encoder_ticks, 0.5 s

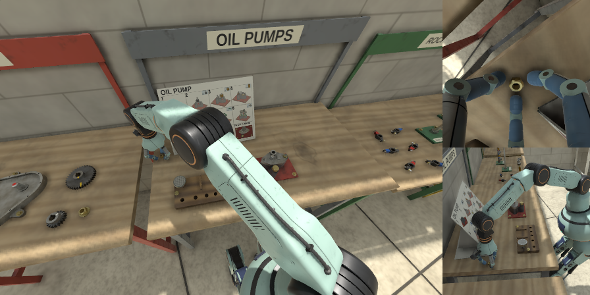R joints -33 53 56 -6 64 105, 534 359 15, 0 0 -100, 35 -94 0, 32, tips 0 -24 147, 21 12 147, -21 12 147. Torso joints 243. Base. Camera 46 191 633, 59 -15 -79, -25 -97 0
1674,2648,2685,1984,2771,3238,32,0,-24,147,21,12,147,-21,12,147,243,0,0,2048

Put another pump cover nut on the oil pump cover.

1674,2650,2683,1983,2771,3238,14,0,-14,147,12,8,147,-13,8,147,243,0,0,2048
